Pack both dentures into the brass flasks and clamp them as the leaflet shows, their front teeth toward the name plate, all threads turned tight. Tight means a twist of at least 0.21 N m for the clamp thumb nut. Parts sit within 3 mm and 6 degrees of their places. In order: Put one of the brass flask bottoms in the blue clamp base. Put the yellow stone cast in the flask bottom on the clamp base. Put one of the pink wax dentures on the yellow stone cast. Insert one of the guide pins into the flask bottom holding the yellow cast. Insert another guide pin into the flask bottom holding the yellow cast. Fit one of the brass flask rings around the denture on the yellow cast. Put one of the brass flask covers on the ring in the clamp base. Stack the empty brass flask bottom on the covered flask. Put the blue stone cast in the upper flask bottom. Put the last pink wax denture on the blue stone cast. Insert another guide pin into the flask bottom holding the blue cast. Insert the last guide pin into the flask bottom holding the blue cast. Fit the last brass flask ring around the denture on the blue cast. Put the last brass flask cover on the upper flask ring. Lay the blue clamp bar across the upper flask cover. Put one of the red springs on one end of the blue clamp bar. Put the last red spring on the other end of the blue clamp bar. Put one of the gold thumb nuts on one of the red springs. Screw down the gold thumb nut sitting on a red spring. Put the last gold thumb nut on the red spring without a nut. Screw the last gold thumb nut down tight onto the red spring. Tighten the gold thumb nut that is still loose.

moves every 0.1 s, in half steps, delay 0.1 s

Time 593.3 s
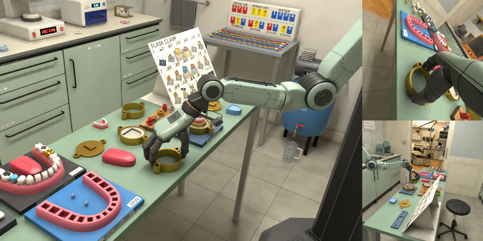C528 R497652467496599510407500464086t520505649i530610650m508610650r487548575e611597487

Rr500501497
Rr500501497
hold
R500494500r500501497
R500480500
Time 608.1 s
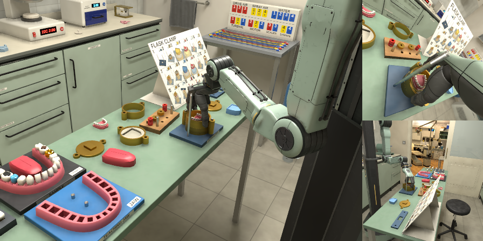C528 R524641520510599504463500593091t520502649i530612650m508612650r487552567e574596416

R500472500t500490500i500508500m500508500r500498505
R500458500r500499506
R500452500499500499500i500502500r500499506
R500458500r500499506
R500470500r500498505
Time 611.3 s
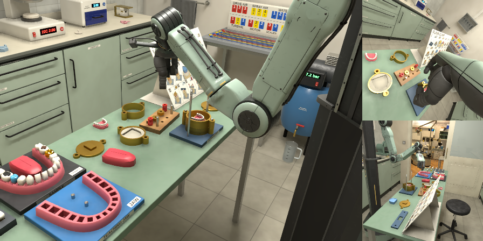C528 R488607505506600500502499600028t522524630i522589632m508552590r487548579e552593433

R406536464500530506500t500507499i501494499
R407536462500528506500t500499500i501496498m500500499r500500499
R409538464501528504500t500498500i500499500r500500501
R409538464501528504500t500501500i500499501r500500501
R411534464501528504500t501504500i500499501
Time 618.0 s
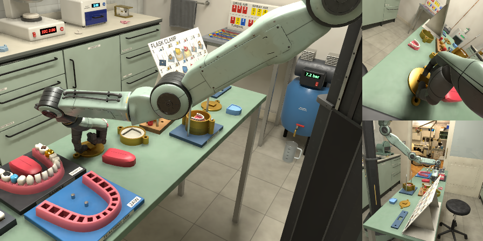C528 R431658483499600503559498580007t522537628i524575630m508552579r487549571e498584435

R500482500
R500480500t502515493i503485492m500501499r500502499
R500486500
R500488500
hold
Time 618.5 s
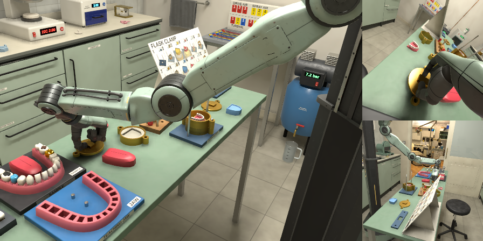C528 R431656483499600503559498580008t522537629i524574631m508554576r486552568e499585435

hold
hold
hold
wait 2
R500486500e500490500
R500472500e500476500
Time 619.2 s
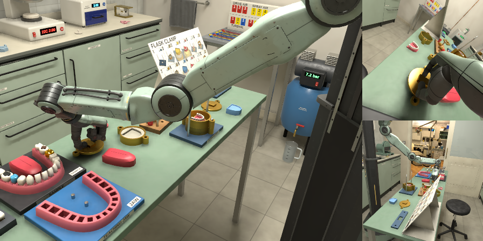C528 R431655483499600503559498580008t522537629i524574631m508554576r486552568e499585435

R500456500e500466500
R501446499e503464500
R501448499e503462500
R501458499e500460500
R501460499e500460500
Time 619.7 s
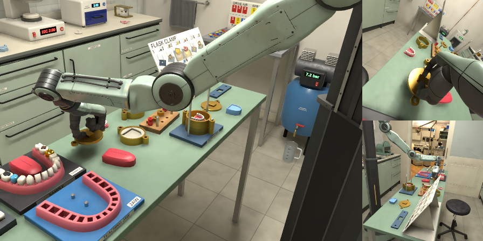C528 R431644483499600503559498580008t522537629i524574631m508554576r486552568e500576435

R500456500e500460500
R500456500e500460500
R501460499e500460500
R501472499e499460501
R500486500e499476501
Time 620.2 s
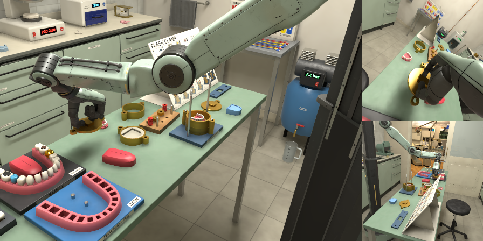C528 R431635483499600503559498580008t522537629i524574631m508554576r486552568e500565435

hold
hold
hold
hold
R514490504500496500500
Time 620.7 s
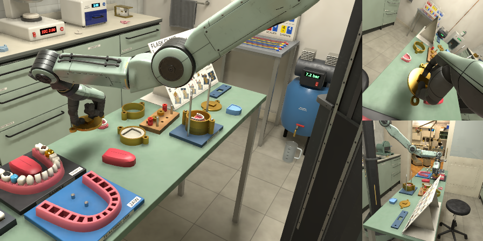C528 R430633483499600503559498580008t523537629i524574631m508554576r486552568e499562435

R526484509499488501500
R536480513500482503500
R543478515501480501500
R547476517500478500500
R550474520500474500500
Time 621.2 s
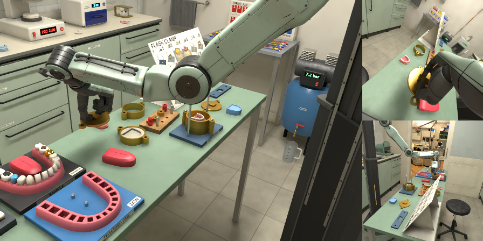C528 R436630485498600503551499586008t523537629i524574631m508554576r486552568e511573434

R557470522500472500500
R564468523500470500500
R568466525500468503500
R569464527500466503500
R569462527500466500500
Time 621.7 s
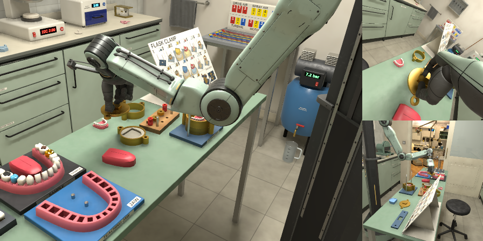C528 R454622492496600501523500597008t523537629i524574631m508554576r486552568e532586433

R569464527500466500500
R569466527500464500500
R571466525500464500500
R572464527500466500500
R571464528500466500500
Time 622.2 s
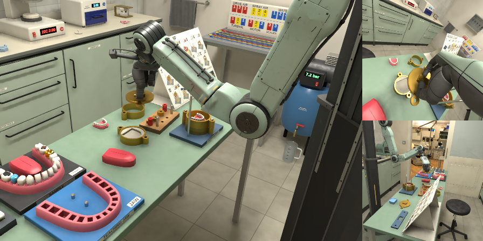C528 R473613499496600499489501599008t523537629i524574631m508554576r486552568e551593431

R569464527500466500500
R569466527500466500500
R569466527499466499500
R569470527499464499500
R569474527500464500500
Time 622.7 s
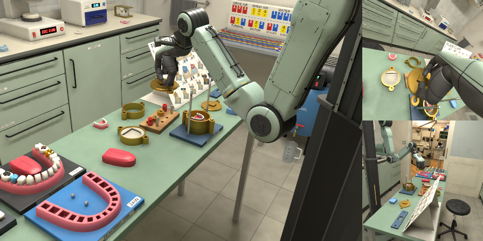C528 R493604507496600497457501590008t523537629i524574631m508554576r486552568e561595431

R569480527500466500500
R569486527499466499500
R569494527499466499500
R569502527499466499500
R564524523499468499500
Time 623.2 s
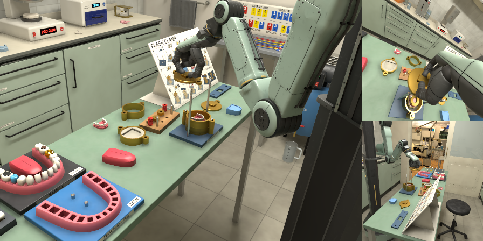C528 R512601514497600495429502571008t523537629i524574631m508554576r486552568e566594436

R554552521499472499500
R536578513500482497500
R515592505
R501596499
R497592497500500500500
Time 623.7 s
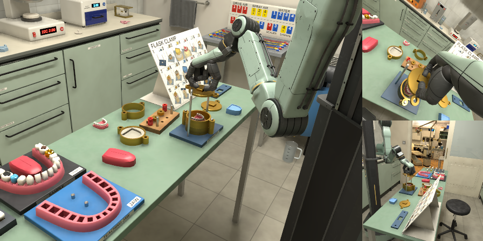C528 R524618519499600494416503554008t523537629i524574631m508554576r486552568e570595434

R499572499
R501548499
R501524499
R499506499
hold
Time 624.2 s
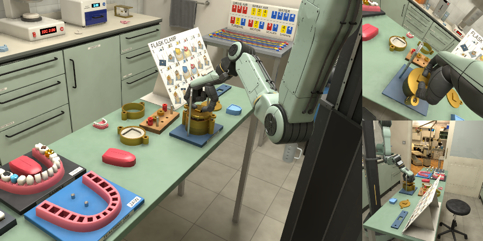C528 R524636519499600493416503554008t523537629i524574631m508554576r486552568e571596428

hold
hold
hold
hold
Rt500515492
hold
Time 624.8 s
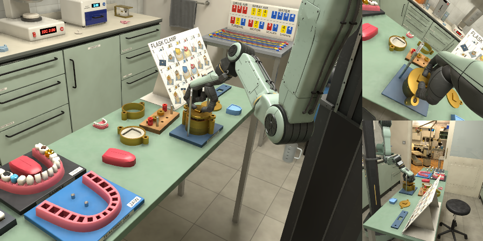C528 R524636519499600494416503554008t523537629i524574631m508554576r486552568e571596428

hold
hold
hold
R500498503497500500500
R498502504492498500500
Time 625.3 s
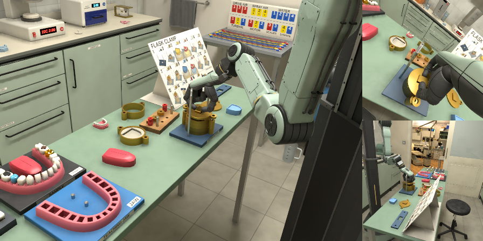C528 R524636519500600494416503554008t521537629i524574631m508554576r486552568e571596428

R500502506492498500500
R500502506492500500500
R500502503
R500500500
R499500499
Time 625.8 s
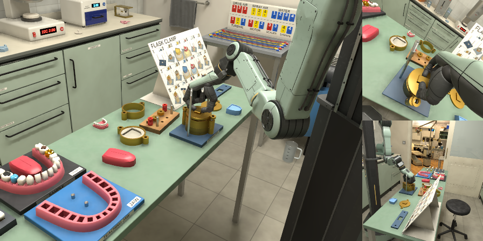C528 R524637520500599487416507553008t521537629i524574631m508554576r486552568e570595433

R499502499
R500502500
R501504499
R500506500
R500496500 B500500500
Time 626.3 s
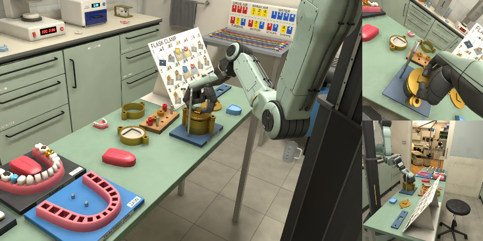C528 R523638520500599487416507553008t521537629i524574631m508554576r486552568e570595433

hold
hold
Rt503515492
hold
hold
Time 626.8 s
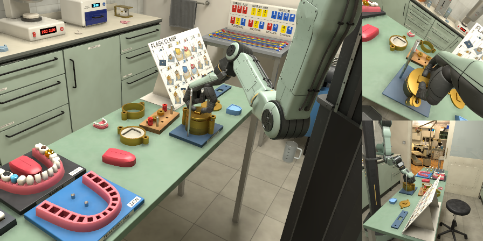C528 R524638520500599487416507553008t521537629i524574631m508554576r486552568e570595433

R499488499
R499478499
R500482500
hold
R501496499
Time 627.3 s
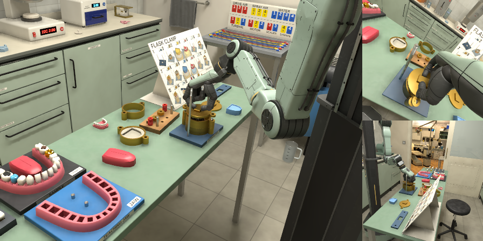C528 R523635520500599487416507553008t521537629i524574631m508554576r486552568e570595433

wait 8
R500498500
R500500500499502501500
R501502501496506504500
R501504501496506504500
R501504501497504503500
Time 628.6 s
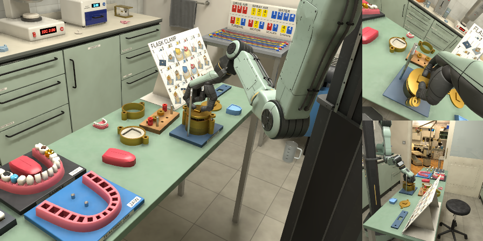C528 R523636520498599485417507555008t521537629i524574631m508554576r486552568e570595433

R500502500
R500502500
R500502500
R500500500
R500500500
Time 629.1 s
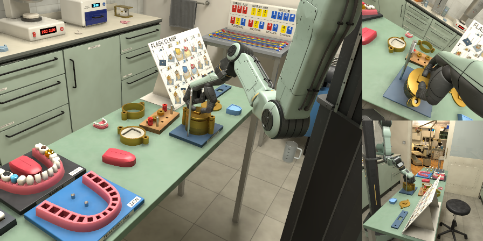C528 R523638520497599484418507556008t521537629i524574631m508554576r486552568e570595433

R501502499
R501502499
R500502500
R500500500
hold
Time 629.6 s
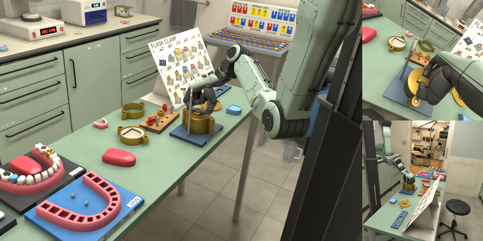C528 R523639520497599484418507556008t522537629i524574631m508554576r486552568e571595433

hold
R500500500t501508497i501492497
Rt500499500i500499500
Ri500501500
Rt500499500
Rt500499500i500502500
R501498499t500498500i500502500
R501488499t500494502i499505500m500500501r500500501
R500478500t500495500i499506500m500499506r500498505
R500466500m500500507r500497508
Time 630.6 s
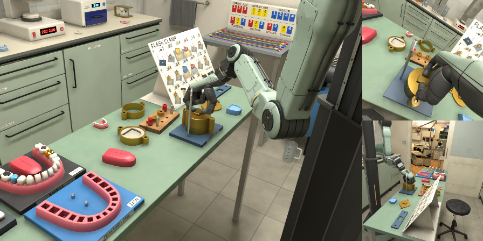C528 R523638520497599484418506556013t522533629i523578631m508554576r486552568e571595433

R500458500m500500507r500497508
R500462500m500500507r500499506
R500474500t501500500m500499506
R500488500r500500502
hold
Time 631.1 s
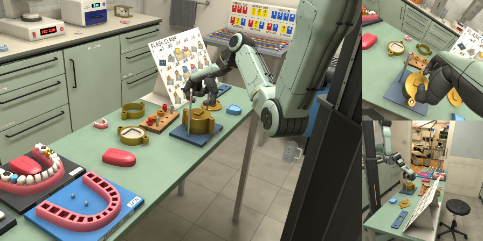C528 R523629520497599484418506556018t522530629i523582631m508553588r487549578e570595435

R500498500
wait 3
Rt500500501i500501502m500500501
Rt500493510i500510512m499501514
Rt501478519i501526519m498512537
Rt501466517i505535514m499545553
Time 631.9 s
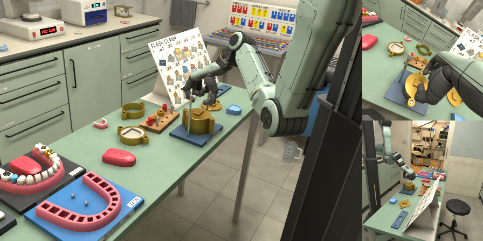C528 R523628520497599484418506556021t523528632i522586636m508552594r487548579e570595435

Rt498468508i507525505m501569542
Rt497481500i506511500m502549520
Rt497491499i504506499m502527502
Rt498496499m501512499
hold
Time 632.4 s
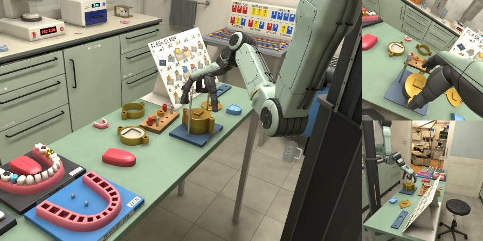C528 R523628520497599484418506556112t521489648i530623650m508618650r487548579e570595435

Rm500504500
Ri500499500m500499500
R497490497500502500500t500501500m500499500
R492474494t500508502i500496501m500495500r500500499
R481454485503506500500t500501500i500499500m500498500r500500501
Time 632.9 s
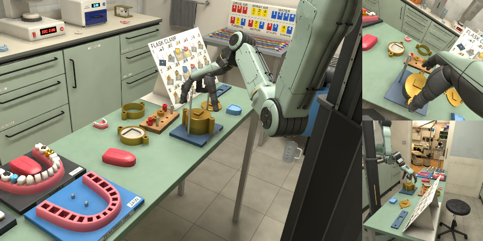C528 R523628520497599484418506557115t519487648i531624649m508625650r487548579e570595435

R469436474504510499500t500500501r500500501
R450444462507514496500t500498500i500501500
R430462452509518495500
R422486452509522495500
R422506457507522496500
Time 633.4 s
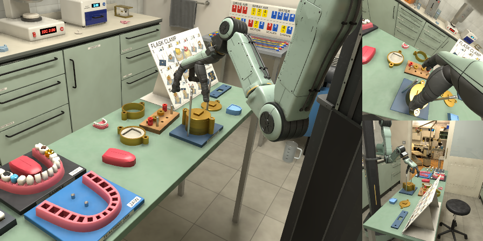C528 R512614512498599490425505566115t519489648i531623650m508623650r487548580e568595430

R421520463507520496500
R419530473509520495500
R416540478509522495500
R413546484509522495500
R414552491509520495500
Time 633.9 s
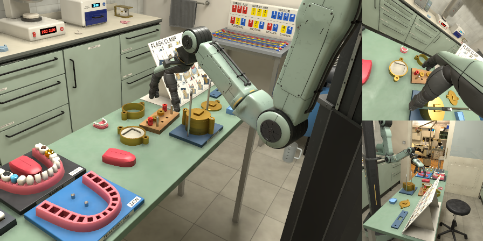C528 R490620503503600498441503581114t520490648i531623650m508623650r487548580e566596426

R419560497506520495500
R428566503506518495500
R440570505506514497500
R454564506504510499500
R471548504503506497500
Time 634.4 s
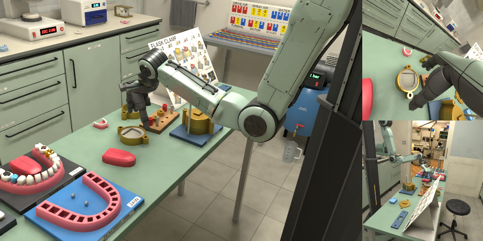C528 R469637502508600504457500590114t520490648i531623650m508623650r487548580e554594430

R484530503501504499500
hold
hold
hold
hold
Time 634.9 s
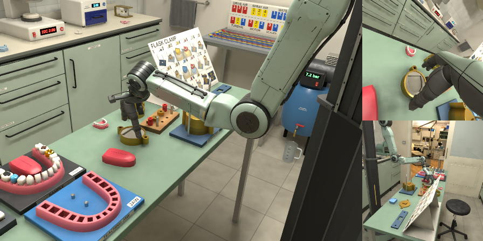C528 R464644503510599505460500592114t520490648i531623650m508623650r487548580e550592432

R500500500
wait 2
R500510500
R499522501
R499530501
R499532501
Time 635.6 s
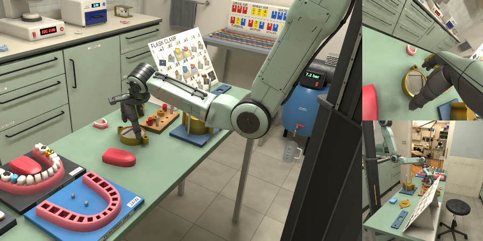C528 R465646503510599504460500592114t520490648i531623650m508623650r487548580e550592432

R500526500500502500500
R501516499
R501508499
hold
hold
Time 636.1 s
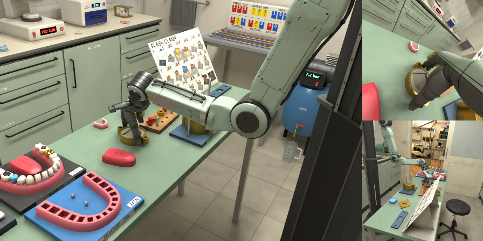C528 R464653503510599504461500592114t520490648i531623650m508623650r487548580e550592432

Rt500503500i500498500m500498500
Rt500507500i500495500m500495500
Rt500506500m500495500
Rt500505500i500496500m500495500
Rt500506500i500495500m500495500
Rt500506500m500495500
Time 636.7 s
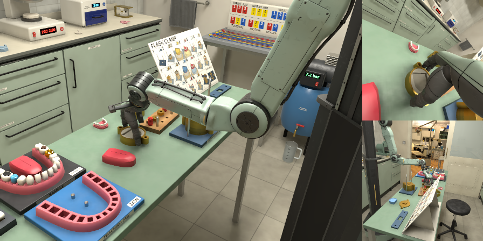C528 R464653503510599504461500592101t520497649i531617650m508617650r487548580e550592432

Rt500506500i500496500m500495500
Rt500502500i500496500m500495500
Rt500501500i500496500m500495500
Rt500503500i500501500m500499500
Rt500516501i500495501m500494500r500500498
Rt501529499i499489501m500488499r500500496
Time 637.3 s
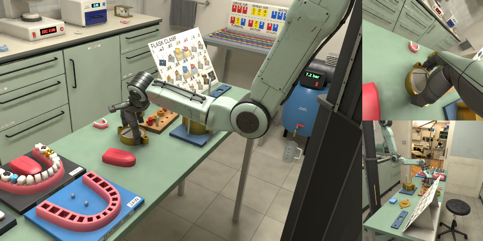C528 R464653503510599504461500592090t520502648i531611650m508610650r487548580e550592432

Rt502537497i499483500m500483498
Rr500500496
Ri499482500m500482498r500500497
Rr500500497
Rr500501497
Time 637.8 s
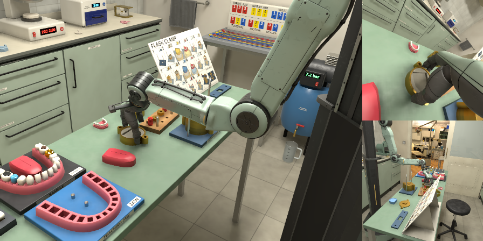C528 R464653503510599504461500592086t520505649i531611650m508610650r487549574e550592432

R500498500
R500484500r500501497
R504464502
R509434508r500501497
R515410514
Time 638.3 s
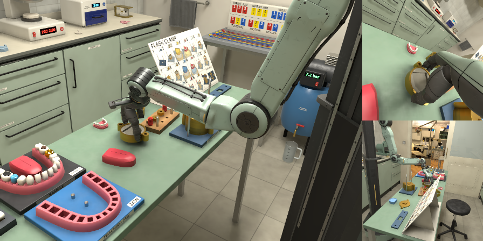C528 R465648504510599504461500592086t520505649i531610650m508610650r487550570e550593432

R526400523
R538402530r500501499
R550410535
R559416539
R569422538
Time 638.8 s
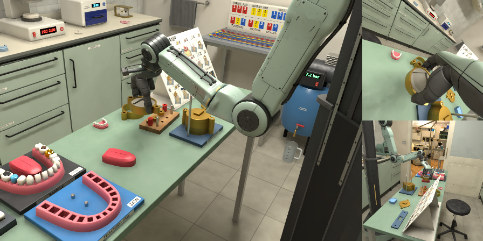C528 R475623511509599504460500592086t520505649i531610650m508610650r486551567e551593434

R575426535500502500500
R580434530
R585438526
R592446519
R597458512
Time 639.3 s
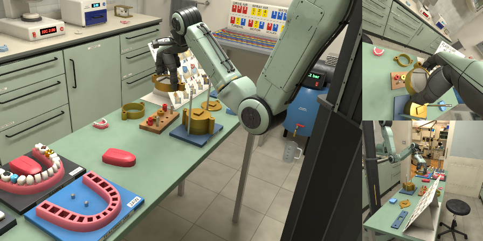C528 R497605520509600504461499592086t520505649i531610650m508610650r486552567e556593437

R599482503500502497500
R594508497
R574544493
R551574494
R530588495
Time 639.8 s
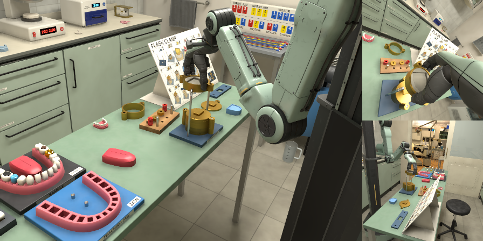C528 R521608520510599504462500592086t520505649i531610650m508610650r486552567e567595430

R514588498
R504568499
R501544499
R501520499
hold
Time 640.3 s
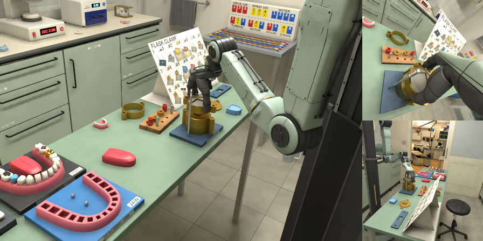C528 R524627520510599504462500592086t520505649i531610650m508610650r486552567e573596419

hold
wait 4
R500498500
R500502500
R499504501
R499506501
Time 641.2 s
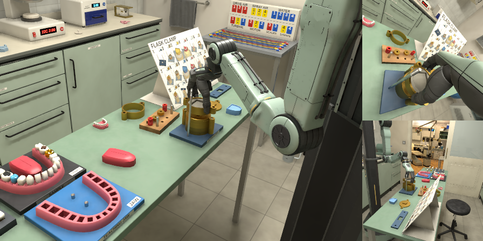C528 R524628520510599504462500592086t520505649i531610650m508610650r486552567e573596419

R500504500
R500502497
R500502497
R500502500
R500502500
